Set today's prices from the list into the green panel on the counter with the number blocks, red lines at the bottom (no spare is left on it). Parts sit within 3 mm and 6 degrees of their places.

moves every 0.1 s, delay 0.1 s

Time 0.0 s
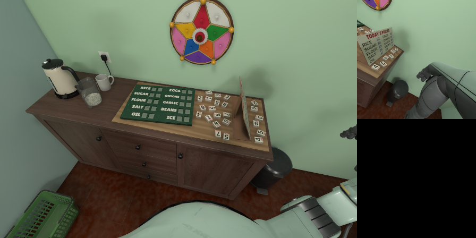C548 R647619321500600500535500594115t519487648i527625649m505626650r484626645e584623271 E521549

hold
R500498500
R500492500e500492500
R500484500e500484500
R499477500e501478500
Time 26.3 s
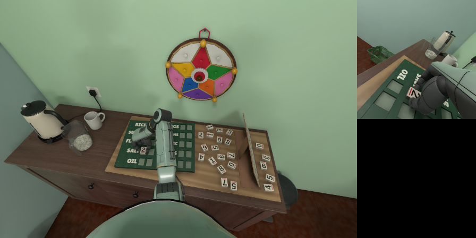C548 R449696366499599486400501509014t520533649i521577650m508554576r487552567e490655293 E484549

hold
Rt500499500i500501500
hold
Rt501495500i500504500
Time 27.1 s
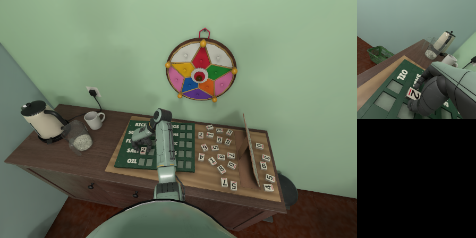C548 R449696367499599486400501509022t520527649i520583650m508553578r487551568e490655293 E484549

Rt500501500m500501506r500499507
R500497500m500501505r500499506
R500492500r500499506
R502487500500501500500
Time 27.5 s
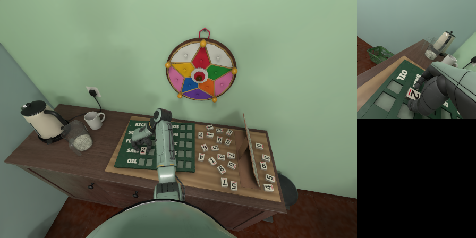C548 R449695366499599486400501509021t520528649i520584650m508554585r487549577e490655293 E484549

R505485500500502500500m500500502
R512485501500506500500
R522486501500511500500m500500502
R535488502499517500500m500499502
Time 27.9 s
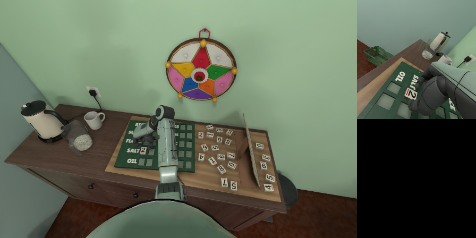C548 R453688367498599487401501516021t520528649i520584650m508553588r487549580e492655293 E484549

R548489503499523500500
R557488503499526500500
R561487502499527500500
R561485503500526500500
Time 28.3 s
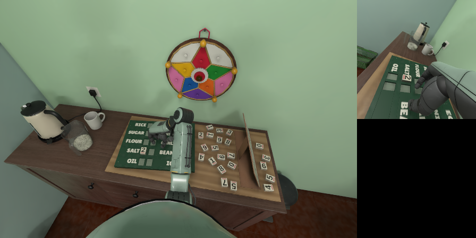C548 R475683368493599487413500549021t520528649i520584650m508552589r487549580e499658287 E484549

R560483503500524500500
R560482503499523500500
R560481503499522500500
R561479503499521500500
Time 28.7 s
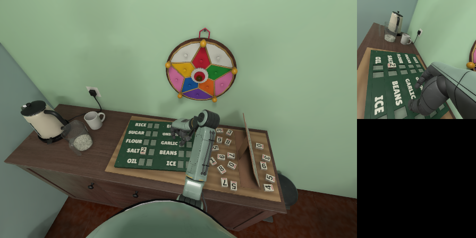C548 R501675370488599490437500577021t520528649i520584650m508552589r487549580e508659282 E484549

R560478503499520501500
R560478503499519501500
R559478502499518501500
R559478502499518501500
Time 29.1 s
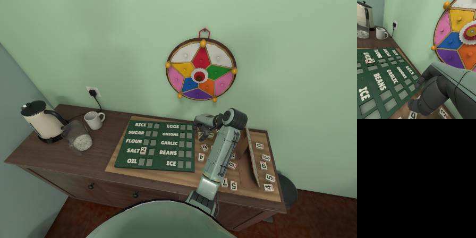C548 R528666371483598494463500593021t520528649i520584650m508552589r487549580e517657284 E484549

R560478502499517501500
R560479502499516502500
R561481502499516502500
R561484502500516502500
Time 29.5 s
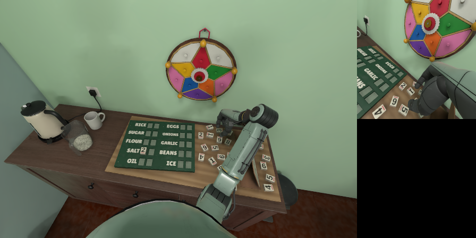C548 R554656372478597497488500599021t520528649i520584650m508552589r487549580e530651288 E484549

R562486502500516503500
R562492502500515503500
R563498502501514503500
R561508502501513503500
